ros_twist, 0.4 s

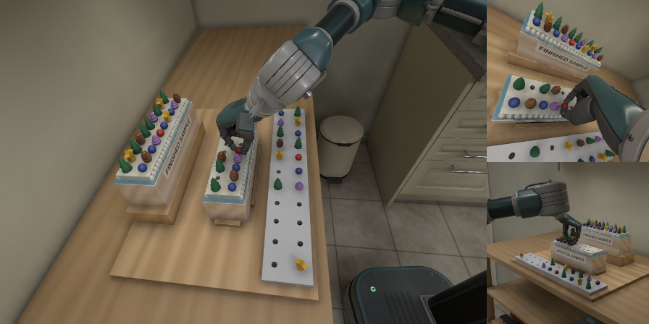R 594 -240 128, 1 -1 -100, 85 -53 1, 3, tips 15 34 124, 16 60 125, 7 45 63, -10 42 56, -22 42 51. Camera 549 145 518, 7 -66 -75, -100 1 -10

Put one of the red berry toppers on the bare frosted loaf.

twist: {linear: {x: -0.003, y: 0.002, z: 0.001}, angular: {x: 0.00, y: 0.00, z: 0.00}}
gripper: {position: 0.005}
thumb: {thumb_x: -0.002, thumb_y: -0.027, thumb_z: 0.008}
index: {index_x: -0.004, index_y: 0.028, index_z: 0.008}
middle: {middle_x: 0.000, middle_y: 0.000, middle_z: 0.000}
ring: {ring_x: 0.000, ring_y: -0.002, ring_z: 0.000}
little: {little_x: 0.000, little_y: 0.000, little_z: 0.000}
